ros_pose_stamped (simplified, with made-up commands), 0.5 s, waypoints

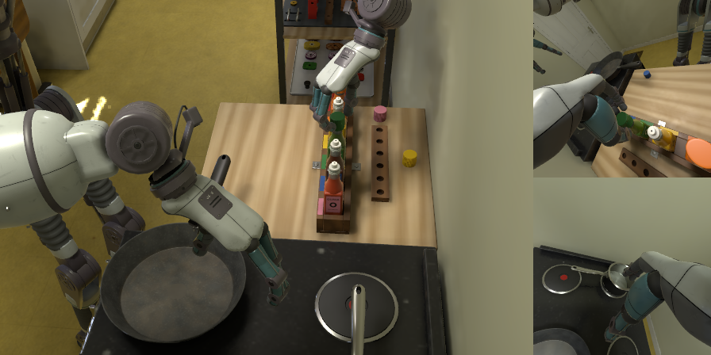R 806 -245 326, 0 0 -100, 100 0 0, 119, tips 21 -14 152, 30 130 154, 6 130 155. L 685 276 189, 6 -2 -100, 28 96 0, 41, tips 21 -26 153, 33 -87 155, 9 -87 154. Base. Camera 1191 -673 1084, -42 56 -71, 83 55 -5
right_pose: {position: {x: 0.8059, y: -0.2447, z: 0.3257}, orientation: {x: 0.707, y: 0.707, z: 0.001, w: 0.000}}
right_gripper: {position: 0.1190}
right_thumb: {thumb_x: 0.0213, thumb_y: -0.0136, thumb_z: 0.1519}
right_index: {index_x: 0.0300, index_y: 0.1296, index_z: 0.1536}
right_middle: {middle_x: 0.0057, middle_y: 0.1303, middle_z: 0.1545}
left_pose: {position: {x: 0.6846, y: 0.2758, z: 0.1886}, orientation: {x: 0.143, y: 0.989, z: -0.005, w: 0.030}}
left_gripper: {position: 0.0405}
left_thumb: {thumb_x: 0.0215, thumb_y: -0.0263, thumb_z: 0.1531}
left_index: {index_x: 0.0329, index_y: -0.0871, index_z: 0.1545}
left_middle: {middle_x: 0.0095, middle_y: -0.0873, middle_z: 0.1544}
base: {forward: 0.0000, left: 0.0000, turn_left: 0.000}

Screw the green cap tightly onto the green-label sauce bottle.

right_pose: {position: {x: 0.8050, y: -0.2446, z: 0.3245}, orientation: {x: 0.707, y: 0.707, z: 0.000, w: 0.000}}
right_index: {index_x: 0.0300, index_y: 0.1295, index_z: 0.1536}
right_middle: {middle_x: 0.0057, middle_y: 0.1302, middle_z: 0.1545}
left_pose: {position: {x: 0.6842, y: 0.2752, z: 0.1953}, orientation: {x: -0.252, y: 0.967, z: 0.001, w: 0.024}}
left_gripper: {position: 0.0378}
left_thumb: {thumb_x: 0.0214, thumb_y: -0.0290, thumb_z: 0.1531}
left_index: {index_x: 0.0336, index_y: -0.0871, index_z: 0.1551}
left_middle: {middle_x: 0.0095, middle_y: -0.0871, middle_z: 0.1546}
